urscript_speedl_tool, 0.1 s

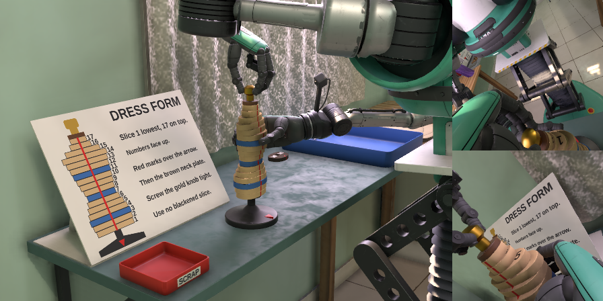R 45 307 1179, -60 17 -78, -79 1 61, 51, tips 15 13 124, 21 78 125, 4 79 125, -12 78 122, -27 78 110. L 45 197 1186, 0 100 0, -94 0 35, 19, tips 15 -29 124, 23 -63 125, 6 -64 125, -10 -42 56, -22 -41 51. Camera 496, -1 27 96, 100 2 0

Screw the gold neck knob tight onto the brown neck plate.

speedl(in_tool([0.000, 0.000, 0.000, 0.00, 0.00, 0.00]), a=5) # right
rq_move(158) # right
set_thumb([0.000, 0.000, 0.000]) # right
set_index([0.000, 0.000, 0.000]) # right
set_middle([0.000, 0.000, 0.000]) # right
set_ring([0.000, 0.000, 0.000]) # right
set_little([0.000, 0.000, 0.000]) # right
speedl(in_tool([0.007, -0.003, 0.000, 0.00, 0.01, -0.20]), a=5) # left
rq_move(239) # left
set_thumb([0.000, 0.066, 0.015]) # left
set_index([0.001, -0.035, 0.010]) # left
set_middle([0.000, -0.036, 0.010]) # left
set_ring([0.000, 0.000, 0.000]) # left
set_little([0.000, 0.000, 0.000]) # left
